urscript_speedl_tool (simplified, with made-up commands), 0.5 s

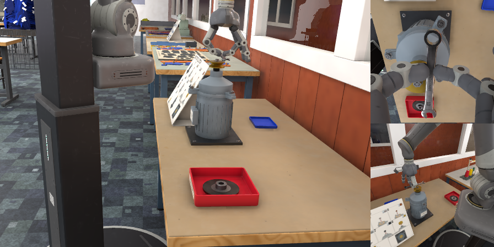R 149 166 1395, -1 100 0, 100 1 5, 5, tips 0 -16 158, 30 95 176, 0 12 160, -30 95 176. Base. Camera 488, 1 31 95, 100 -4 0

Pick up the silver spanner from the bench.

speedl(in_tool([0.000, 0.000, 0.022, 0.00, 0.00, 0.00]), a=5)
rq_move(248)
set_thumb([0.000, -0.012, 0.005])
set_index([0.000, 0.002, 0.000])
set_middle([0.000, 0.018, 0.009])
set_ring([0.000, 0.000, 0.000])
set_base([0.000, 0.000, 0.000])
